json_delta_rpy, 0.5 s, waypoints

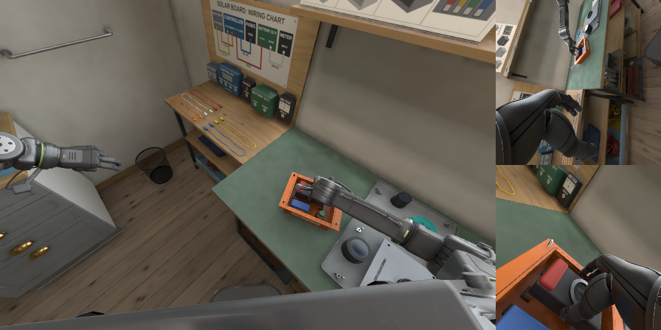R 466 -299 890, 4 2 -100, 85 -52 2, 36, tips 13 6 106, 13 71 106, 6 38 53, -9 36 47, -18 35 43. L 497 401 1091, 42 3 -91, -9 100 0, 56, tips 13 -5 105, 20 -74 106, 5 -74 106, -8 -34 55, -18 -33 50. Base. Head -5 52. Camera 128 -6 1535, 61 -5 -79, -9 -100 0

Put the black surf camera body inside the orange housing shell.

{"right": {"position": {"x": 0.2, "y": -1.2, "z": -7.9}, "grip": 0.25, "thumb": {"thumb_x": 0.8, "thumb_y": 22.6, "thumb_z": -2.2}, "index": {"index_x": 1.7, "index_y": -21.9, "index_z": -3.0}, "middle": {"middle_x": 0.0, "middle_y": 0.0, "middle_z": -0.1}, "ring": {"ring_x": -0.2, "ring_y": 0.2, "ring_z": -0.1}, "little": {"little_x": 0.6, "little_y": -0.9, "little_z": -0.1}}, "left": {"position": {"x": -0.3, "y": -0.5, "z": 0.2}, "thumb": {"thumb_x": 0.0, "thumb_y": -0.3, "thumb_z": 0.0}, "index": {"index_x": 0.0, "index_y": -0.2, "index_z": 0.0}, "middle": {"middle_x": 0.0, "middle_y": -0.2, "middle_z": 0.0}, "ring": {"ring_x": 0.0, "ring_y": 0.0, "ring_z": -0.3}, "little": {"little_x": 0.2, "little_y": 0.0, "little_z": 0.1}}, "base": {"forward": 0.0, "left": 0.1, "turn_left": 0.0}}
